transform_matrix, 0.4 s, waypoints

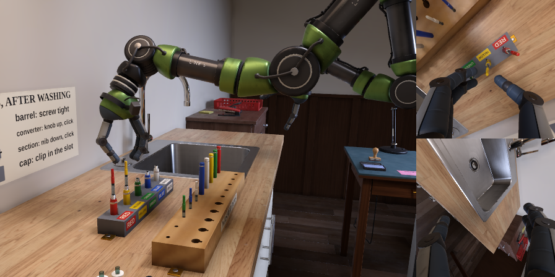R 393 -338 201, 67 -27 -70, 64 -26 72, 126, tips 0 -75 146, 12 74 147, -12 74 147. L 672 301 154, -9 -2 -100, 64 77 -7, 29, tips 0 24 145, 12 -22 147, -12 -22 147. Base. Camera 260 1032 365, 27 -94 -20, -96 -28 2
right matrix: 0.377 0.644 0.665 0.393 0.926 -0.265 -0.268 -0.338 0.003 0.717 -0.697 0.201; gripper: 0.126; thumb: 0.000 -0.075 0.146; index: 0.012 0.074 0.147; middle: -0.012 0.074 0.147
left matrix: -0.765 0.638 -0.088 0.672 0.642 0.767 -0.016 0.301 0.058 -0.069 -0.996 0.154; gripper: 0.029; thumb: 0.000 0.024 0.145; index: 0.012 -0.022 0.147; middle: -0.012 -0.022 0.147
base: 0.000 0.000 0.000

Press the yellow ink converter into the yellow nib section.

right matrix: 0.377 0.646 0.663 0.392 0.926 -0.266 -0.267 -0.338 0.004 0.715 -0.699 0.201
left matrix: -0.772 0.636 -0.003 0.653 0.636 0.772 -0.002 0.287 0.001 -0.003 -1.000 0.160; gripper: 0.030; thumb: 0.000 0.024 0.146; index: 0.012 -0.023 0.146; middle: -0.012 -0.023 0.147
base: 0.000 0.001 0.000
